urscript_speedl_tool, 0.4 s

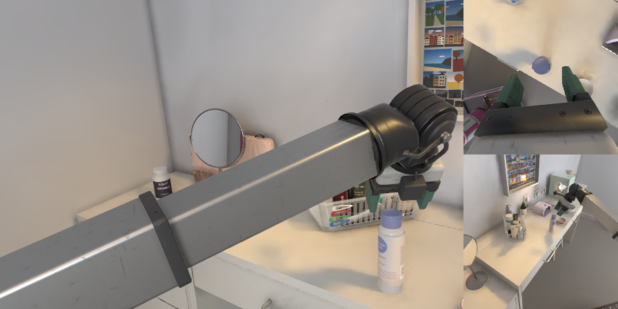R 244 316 664, 2 87 50, 100 1 -4, 70. Camera 509, -3 31 95, 99 10 0

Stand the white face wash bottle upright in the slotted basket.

speedl(in_tool([-0.001, 0.002, 0.042, 0.00, 0.00, 0.00]), a=5)
rq_move(66)
